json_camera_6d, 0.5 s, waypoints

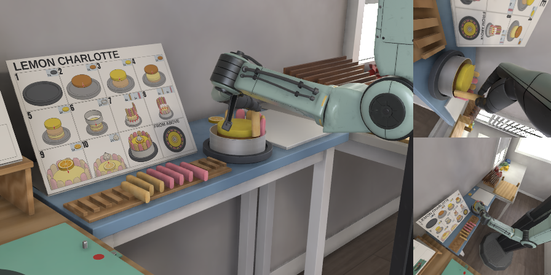R 109 -78 1327, 65 27 71, -66 -26 70, 0, tips 20 42 148, 22 69 151, 8 53 79, -14 51 69. Base. Camera 486, 2 -95 -32
{"arm": {"position": [0.109, -0.078, 1.327], "rotation": [-0.377, 0.926, -0.011, -0.663, -0.261, 0.702], "gripper": 0.000, "thumb": [0.020, 0.042, 0.148], "index": [0.022, 0.069, 0.151], "middle": [0.008, 0.053, 0.079], "ring": [-0.014, 0.051, 0.069]}, "base": [0.000, 0.000, 0.000]}

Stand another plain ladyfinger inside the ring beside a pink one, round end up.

{"arm": {"position": [0.117, -0.045, 1.334], "rotation": [-0.420, 0.908, 0.018, -0.687, -0.330, 0.648], "gripper": 0.000, "thumb": [0.021, 0.048, 0.147], "index": [0.023, 0.063, 0.149], "middle": [0.008, 0.053, 0.078], "ring": [-0.014, 0.051, 0.070]}, "base": [0.000, 0.000, 0.000]}
